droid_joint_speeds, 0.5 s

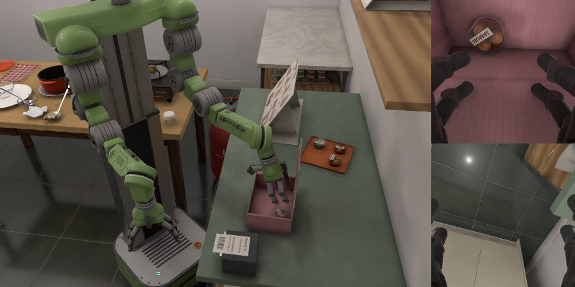R joints 9 -27 89 44 44 -127 -25, 481 -267 128, 5 -2 -100, 50 87 1, 126, tips 19 -74 146, 18 74 147, -18 74 146, -18 -74 147. L joints -6 -7 72 33 18 -99 -18, 607 202 105, 28 20 -94, -59 80 -1, 68, tips 19 42 146, 18 -42 147, -18 -42 147, -18 41 147. Torso joints 771. Base. Camera 1226 -607 1098, -61 51 -61, 66 75 -4

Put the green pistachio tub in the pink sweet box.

[0.00, 0.01, -0.01, 0.00, 0.00, 0.00, 0.00, 0.00, 0.000, 0.000, 0.000, 0.000, 0.000, 0.000, 0.000, 0.000, 0.000, 0.000, 0.000, 0.000, 0.62, -0.46, 0.36, 0.17, 0.38, -0.31, -0.28, 0.43, 0.000, 0.000, 0.000, 0.000, 0.000, 0.000, 0.000, 0.000, 0.000, 0.000, 0.000, 0.000, 0.000, 0.000, 0.000, 0.000]
